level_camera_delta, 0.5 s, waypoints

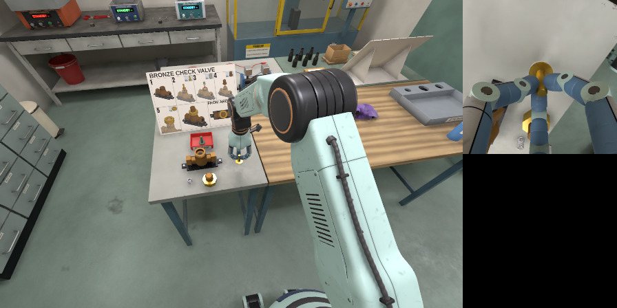R 32 648 519, 0 100 -1, 5 -1 -100, 6, tips 0 -10 145, 11 6 146, -9 4 146. Camera 1534, 0 77 63, 100 0 0

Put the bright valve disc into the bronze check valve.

R407437513500490500498t500514492i480488486m521489485
